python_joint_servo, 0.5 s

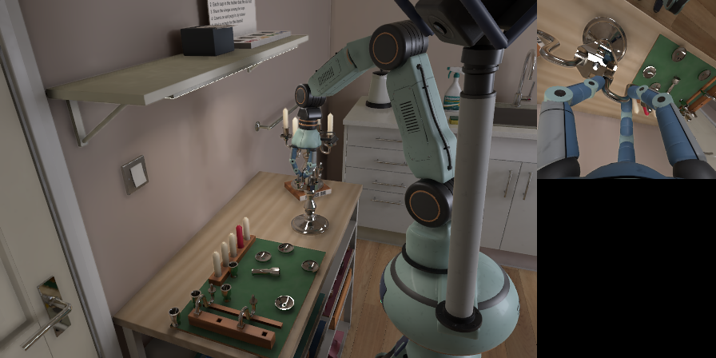R joints 30 12 108 12 57 -122, 392 -188 237, 5 12 -99, 9 99 13, 27, tips 0 -43 147, 9 5 147, -11 6 149. Torso joints 309. Base. Camera 34 921 775, 36 -83 -43, -92 -38 -4
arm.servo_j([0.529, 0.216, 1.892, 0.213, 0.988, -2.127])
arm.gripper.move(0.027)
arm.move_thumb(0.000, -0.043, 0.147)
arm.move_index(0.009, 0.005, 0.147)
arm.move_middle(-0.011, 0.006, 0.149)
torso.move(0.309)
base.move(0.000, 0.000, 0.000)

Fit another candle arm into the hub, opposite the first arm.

arm.servo_j([0.526, 0.229, 1.913, 0.217, 0.953, -2.133])
arm.gripper.move(0.013)
arm.move_thumb(0.000, -0.028, 0.144)
arm.move_index(-0.001, -0.001, 0.142)
arm.move_middle(-0.001, -0.003, 0.143)
